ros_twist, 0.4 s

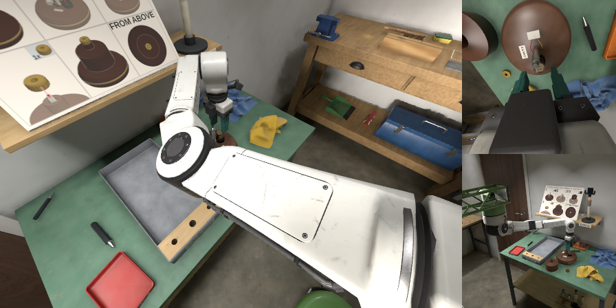R 909 -140 146, 0 0 -100, 99 14 0, 47. Base. Head -40 53. Camera 499 148 633, 46 -38 -80, -64 -77 0

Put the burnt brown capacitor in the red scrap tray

twist: {linear: {x: 0.000, y: 0.001, z: -0.058}, angular: {x: 0.00, y: 0.00, z: 0.00}}
gripper: {position: 0.047}
cmd_vel: {linear: {x: 0.000, y: 0.000}, angular: {z: 0.000}}
head: {pan: 0.00, tilt: 0.00}
